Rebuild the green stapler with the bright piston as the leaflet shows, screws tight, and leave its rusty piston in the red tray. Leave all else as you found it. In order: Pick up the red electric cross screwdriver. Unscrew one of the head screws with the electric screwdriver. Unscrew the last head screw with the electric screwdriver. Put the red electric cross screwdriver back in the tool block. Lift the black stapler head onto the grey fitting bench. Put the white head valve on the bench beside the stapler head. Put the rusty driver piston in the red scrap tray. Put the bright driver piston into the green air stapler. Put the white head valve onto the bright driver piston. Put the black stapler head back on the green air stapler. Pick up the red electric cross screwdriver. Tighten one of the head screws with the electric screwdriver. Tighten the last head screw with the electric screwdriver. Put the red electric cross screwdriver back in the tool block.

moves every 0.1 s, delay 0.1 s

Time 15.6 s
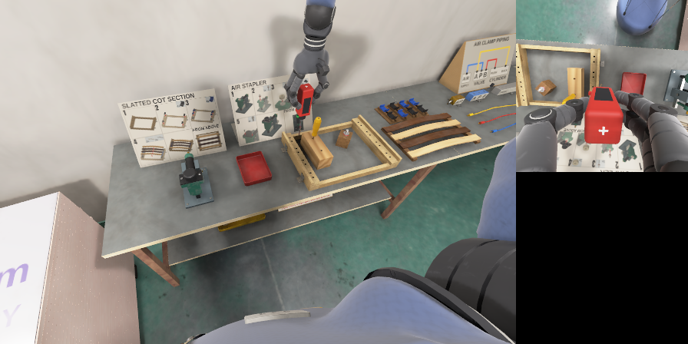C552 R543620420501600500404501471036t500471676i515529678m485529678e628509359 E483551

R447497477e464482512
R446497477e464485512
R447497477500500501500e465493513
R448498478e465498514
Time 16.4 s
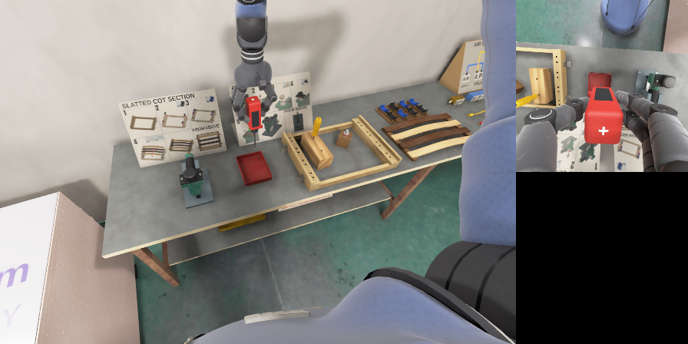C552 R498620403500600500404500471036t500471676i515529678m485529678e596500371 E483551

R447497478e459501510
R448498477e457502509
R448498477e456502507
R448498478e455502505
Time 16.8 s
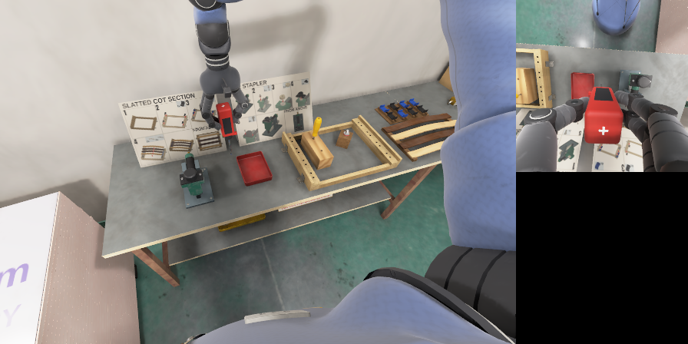C552 R476620395500600500404500471036t500471676i515529678m485529678e577499375 E483551

R447498478e455502504
R447498478500499501500e454504503
R447498478e454504501
R447498478e453503498
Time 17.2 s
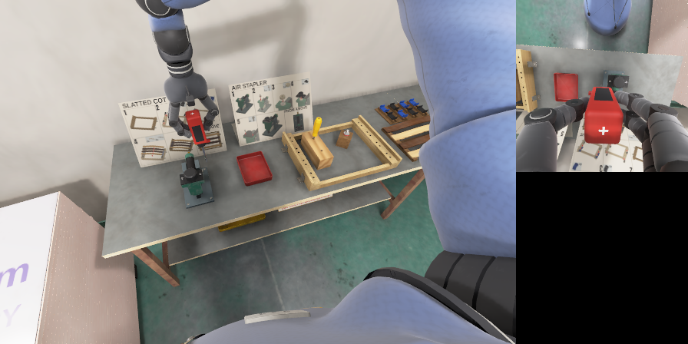C552 R454620386500600500405500470036t500471676i515529678m485529678e556500377 E483551

R448498478e452504497
R449499478e453506496
R456506481e459510497
R465517484e466516499
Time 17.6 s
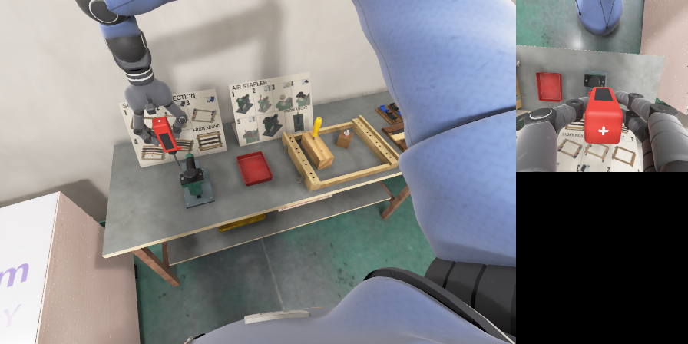C552 R432620378500600500405500470036t500471676i515529678m485529678e535500375 E483551

R478526490e477521502
R488532494e486524505
R496527497e493520505
R499517498e497513504
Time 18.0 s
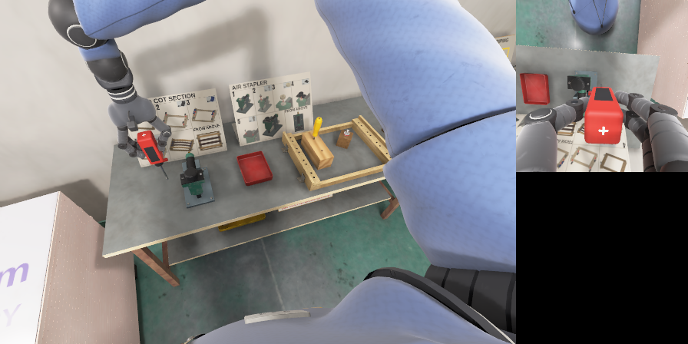C552 R422631374500600500405500470036t500471676i515529678m485529678e524508375 E483551

R500509498e499509503
R499505498e500506502
R499502498e500504501
Re500503501
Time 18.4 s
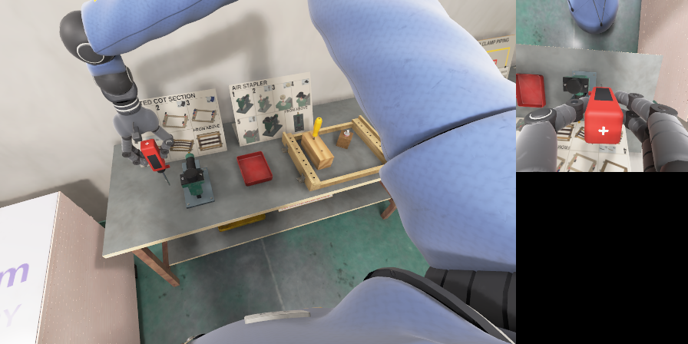C552 R421637373500600500405499470036t500471676i515529678m485529678e523512376 E483551

hold
hold
hold
hold
R500499499
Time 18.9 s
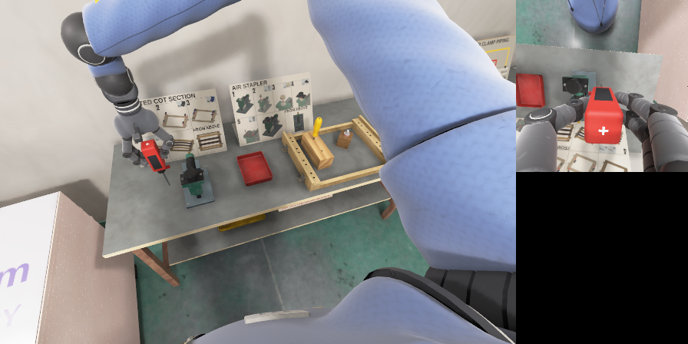C552 R421637373499600500405499470036t500471676i515529678m485529678e523512376 E483551

hold
hold
hold
R500506499
R500517500
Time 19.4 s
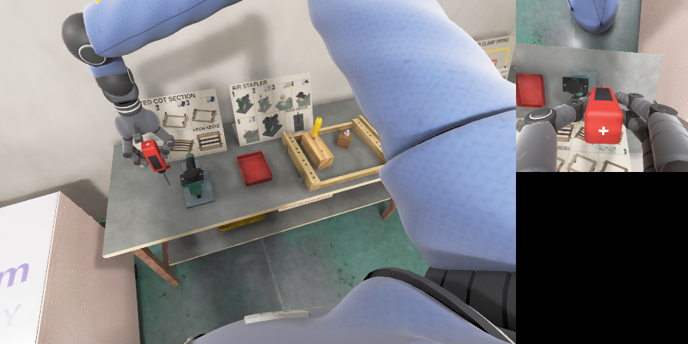C552 R421638374499600500405499470036t500471676i515529678m485529678e523512377 E483551

R500532501500501501500e498524506
R501542502e498529507
R502543501e498531507
R503537501e497526505
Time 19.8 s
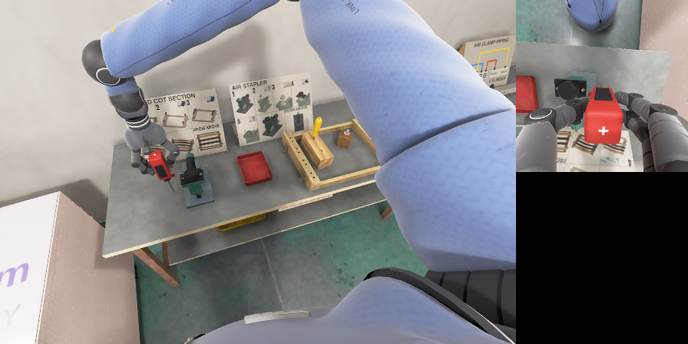C552 R422653375499600500404499471036t500471676i515529678m485529678e522521379 E483551

R506523501501501501500e503516504
R510509502
R510500502
R506497500
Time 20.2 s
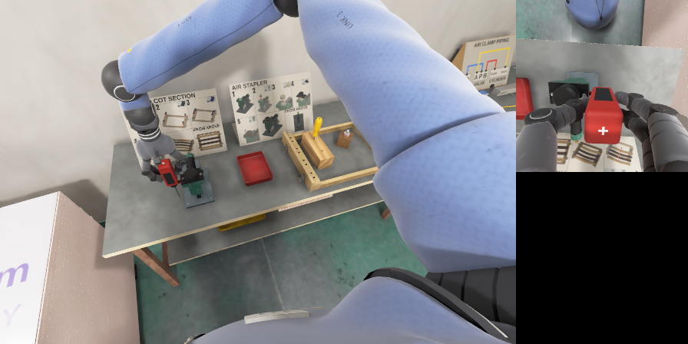C552 R425662376498600500404498472036t500471676i515529678m485529678e523527380 E483551

R500492499
R494484498
R493471497t500525491
R496461497
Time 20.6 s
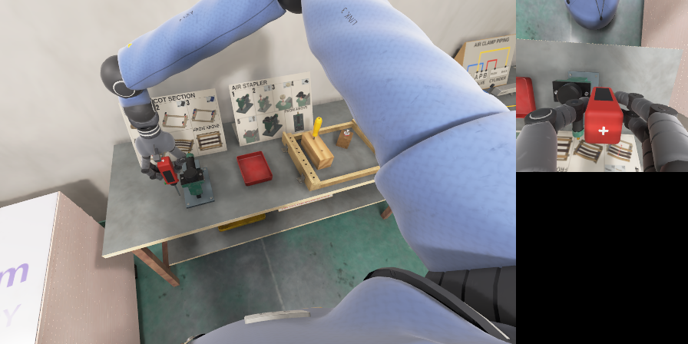C552 R425658376498600500404498472036t500471676i515529678m485529678e524526380 E483551

R498452498e505471494
R500449498e505469493
R500450499e505471493
R500455499e504475493
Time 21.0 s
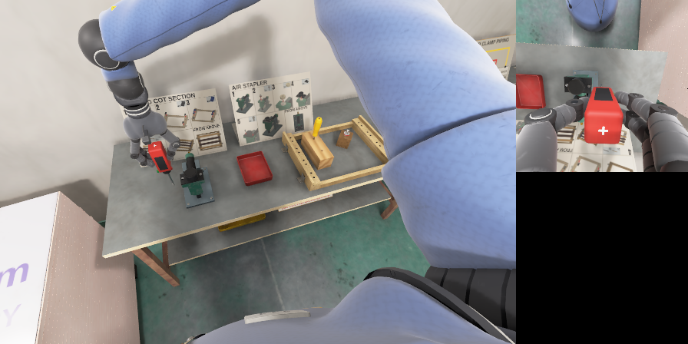C552 R425639375498600501404498472036t500471676i515529678m485529678e527514378 E483551

R505466501e508483496
R512477503e514489499
R519490505e519495502
R522498506e520499503
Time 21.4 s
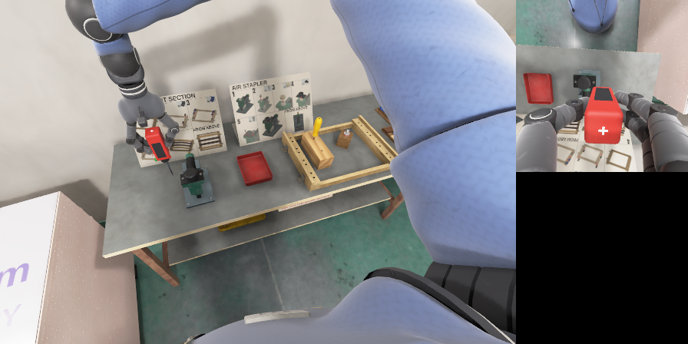C552 R428626377498600501404498472036t500471676i515529678m485529678e532505376 E483551

R516504504
R507506501
R501507499
R499504498
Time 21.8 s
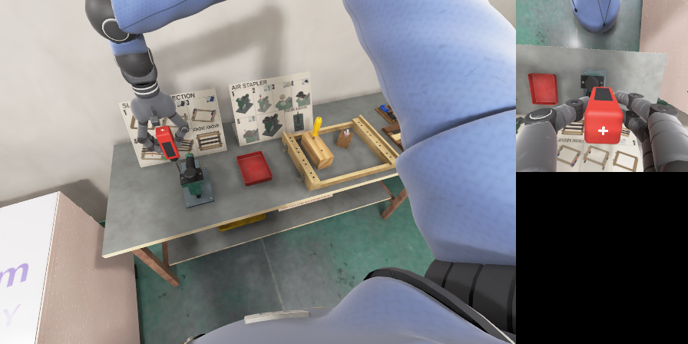C552 R434629379498600500404498472036t500471676i515529678m485529678e537505377 E483551

R499501498
hold
hold
hold
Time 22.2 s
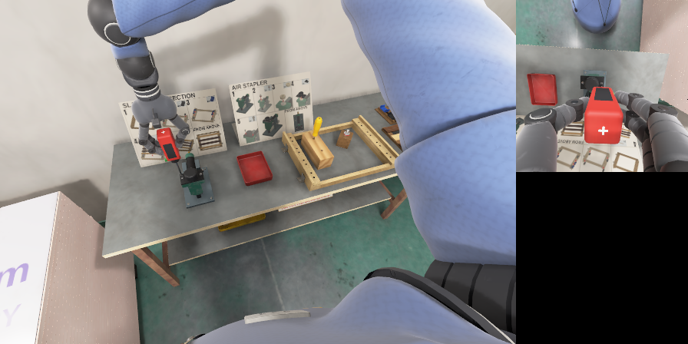C552 R434630379498600500404498472036t500471676i515529678m485529678e538507378 E483551

R500500498
R499502498
R499504498
R499504499
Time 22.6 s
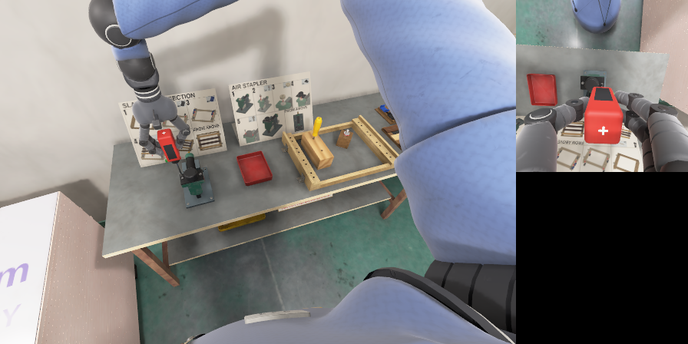C552 R434631378498600500404498472036t500471676i515529678m485529678e538507378 E483551

R500503499
R500502498
R500501498
hold
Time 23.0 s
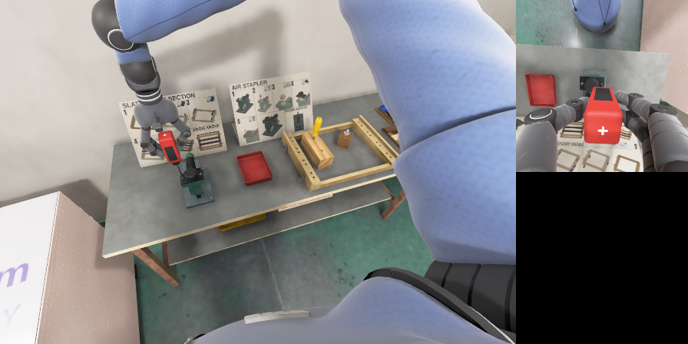C552 R434633378498600500404498472036t500471676i515529678m485529678e537509378 E483551

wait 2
R499501499
R499503499
R499504498
R500504498
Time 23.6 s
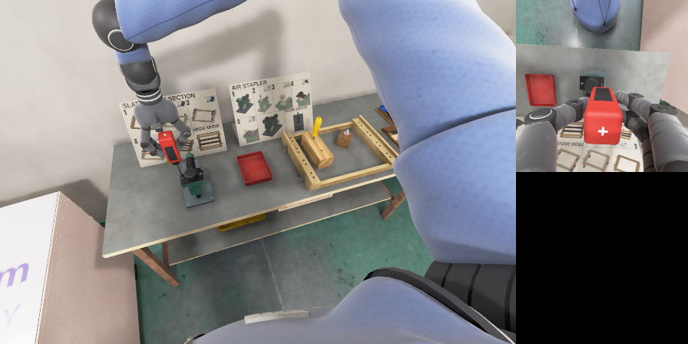C552 R434633379498600500404498472036t500471676i515529677m485529678e537509379 E483551

hold
hold
hold
hold
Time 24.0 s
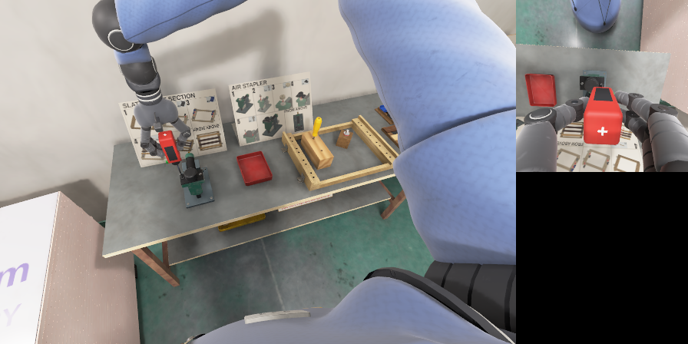C552 R434633379498600500404498472036t500471676i515529677m485529677e537509379 E483551

hold
hold
hold
hold
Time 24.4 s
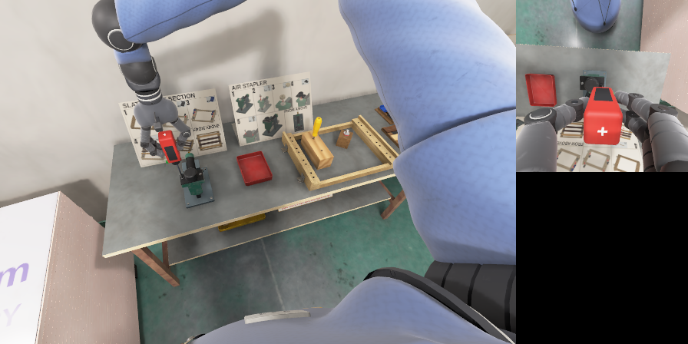C552 R434633379498600500404498472036t500471676i515529677m485529677e537509379 E483551

hold
hold
hold
R499504498
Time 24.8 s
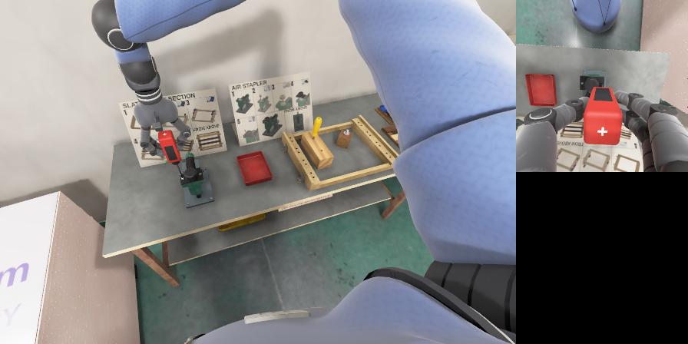C552 R434633379498600500404498472036t500471676i515529677m485529677e537509379 E483551

hold
R500505498
R500505498
hold
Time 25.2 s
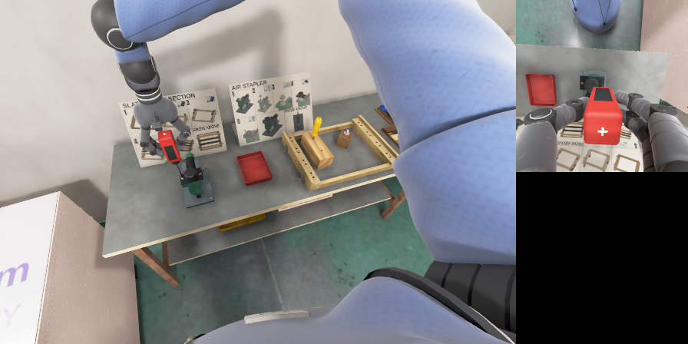C552 R434633379498600500404498472036t500471676i515529677m485529677e537509379 E483551

R500505498
R500504498
hold
hold
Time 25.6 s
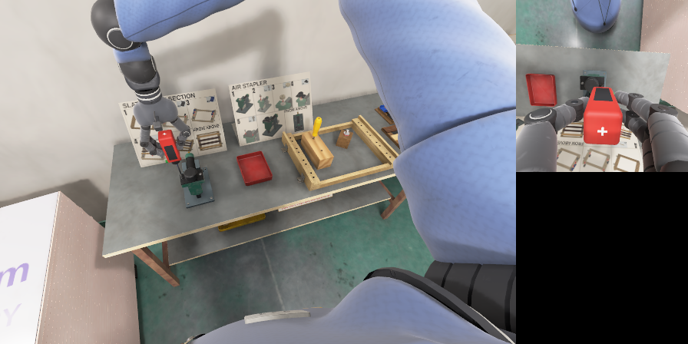C552 R434632379498600500404498472036t500471676i515529677m485529677e537509379 E483551

hold
hold
hold
hold
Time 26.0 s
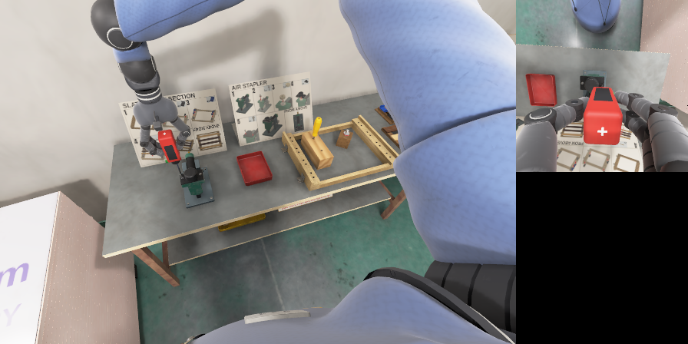C552 R434632379498600500404498472036t500471676i515529677m485529677e537509379 E483551

hold
hold
hold
hold
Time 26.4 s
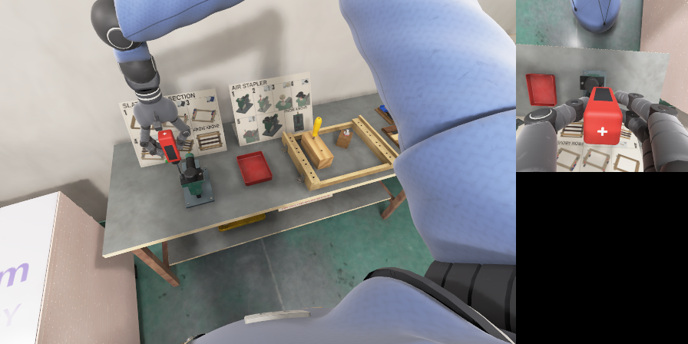C552 R434632379498600500404498472036t500471676i515529677m485529677e537509379 E483551

hold
R500498498
R500490498
R501479499
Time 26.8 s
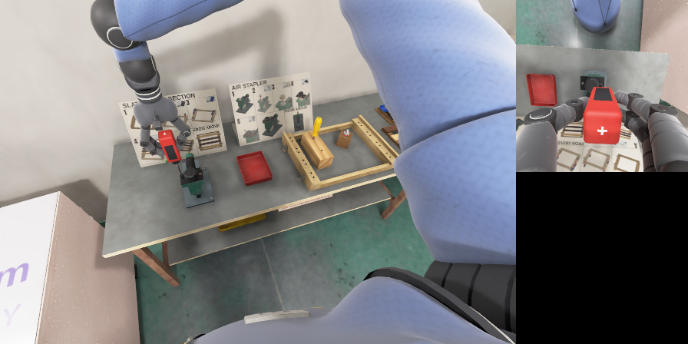C552 R434632379498600500404498472036t500471676i515529677m485529677e537508379 E483551

R504471500
R513476501
R522487505500500499500e519492500
R528496508e523495501
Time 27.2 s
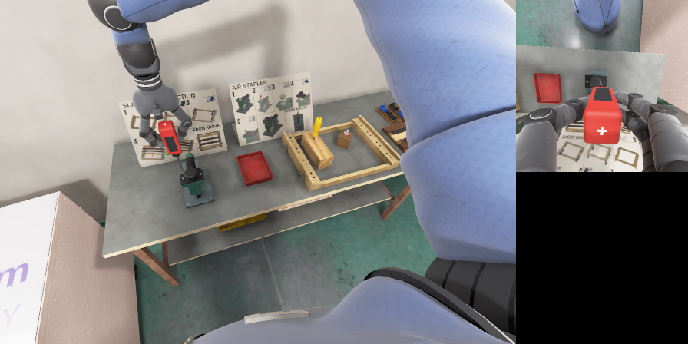C552 R438623380498600500404498472036t500471676i515529677m485529677e542504377 E483551

R529499509501500499500
R523506506
R514511503
R505513500
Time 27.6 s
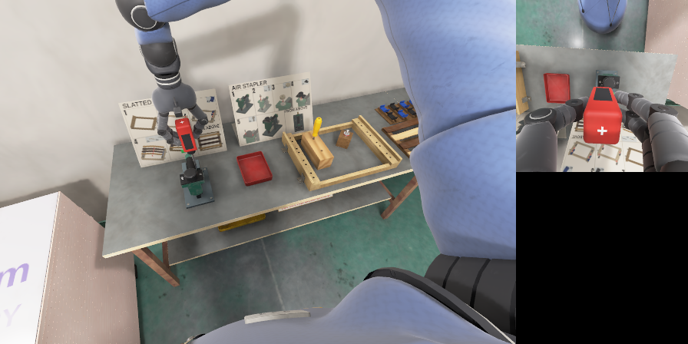C552 R449625383499600501404499472036t500471676i515529677m485529677e551503378 E483551

R500510499
R499507498
R499504498
hold
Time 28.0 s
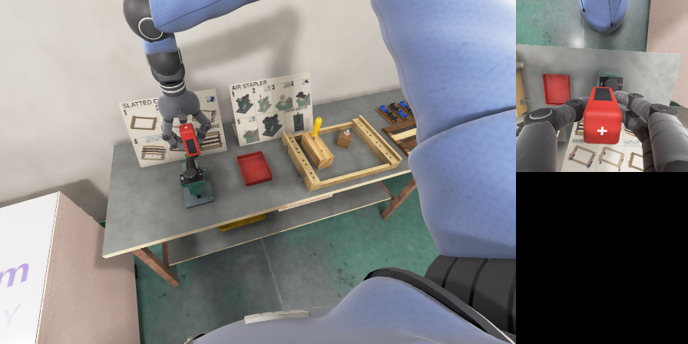C552 R450630383499600501404499472036t500471676i515529677m485529677e552506379 E483551

hold
hold
hold
R500500498
R500503498
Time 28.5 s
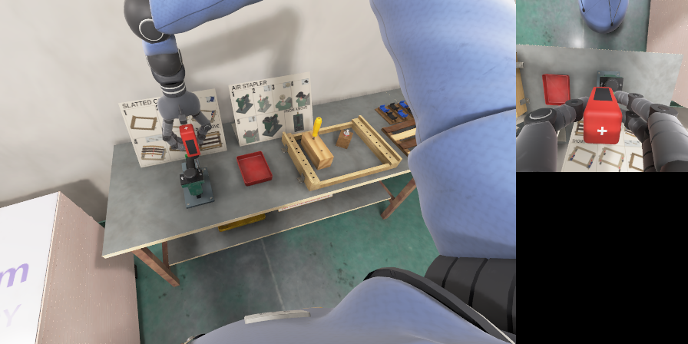C552 R450630383499600501404499472036t500471676i515529677m485529677e552507379 E483551

R500504498
R499503499
R499502499
R499502498
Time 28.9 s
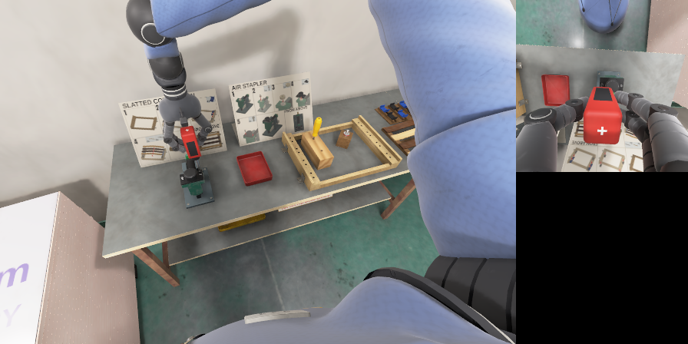C552 R450633383499600501404499472036t500471676i515529677m485529677e552508380 E483551

hold
hold
hold
R500501499
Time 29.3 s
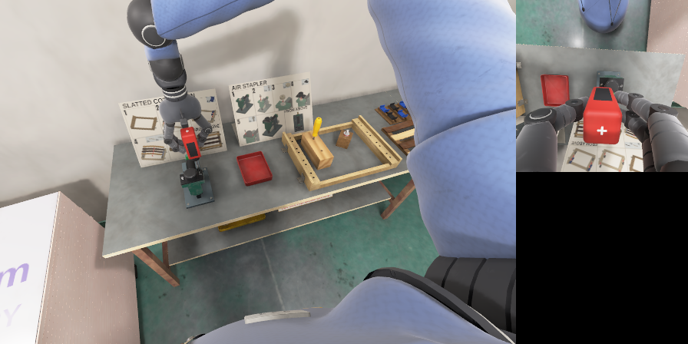C552 R450633383499600501404499472036t500471676i515529677m485529677e552509380 E483551

R499503499
hold
R499504499
hold
R500504498
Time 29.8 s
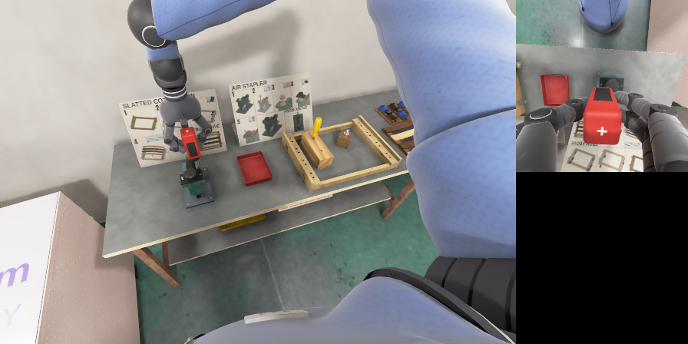C552 R450634384499600501404499472036t500471676i515529677m485529677e552509380 E483551

R500504498
hold
hold
hold
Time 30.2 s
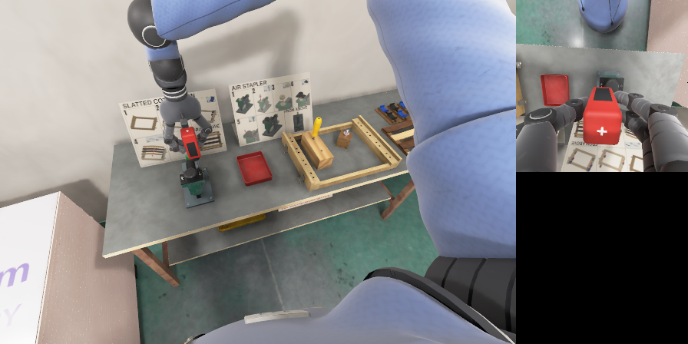C552 R450633384499600501404499472036t500471676i515529677m485529677e552509380 E483551

hold
hold
hold
hold
